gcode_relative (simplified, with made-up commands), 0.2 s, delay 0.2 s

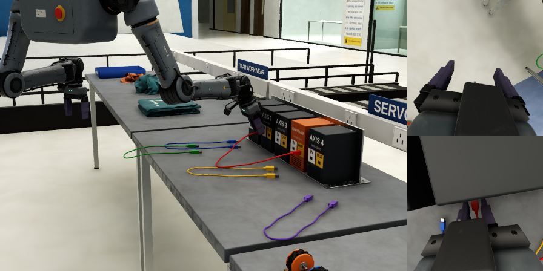R 584 -406 86, 34 -24 -91, -59 -81 0, 28. L 252 301 122, 0 0 -100, 0 -100 0, 94. Base. Camera -1152 -1352 587, 79 56 -26, 57 -82 0

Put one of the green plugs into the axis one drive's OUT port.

T1 G91 G1 X-20.8 Y19.9 Z12.6 A0.0 B0.0 C-1.9 S36.5
